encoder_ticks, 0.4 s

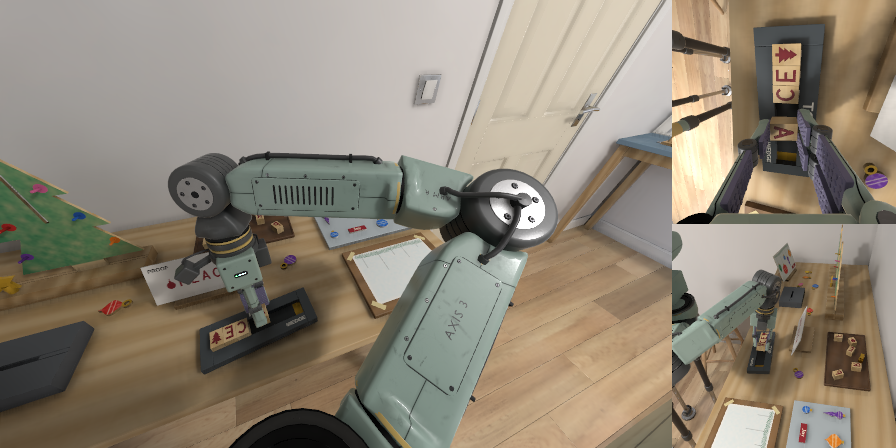R joints 69 113 -67 131 130 -96 152, 501 22 59, -16 -2 -99, 98 9 -16, 31. Torso joints 524. Base. Camera 236 -31 445, 73 -28 -63, -36 -93 0
2831,3331,1288,3538,3530,957,3783,31,524,0,0,2048

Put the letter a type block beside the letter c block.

2830,3322,1270,3552,3509,974,3787,27,524,0,0,2048
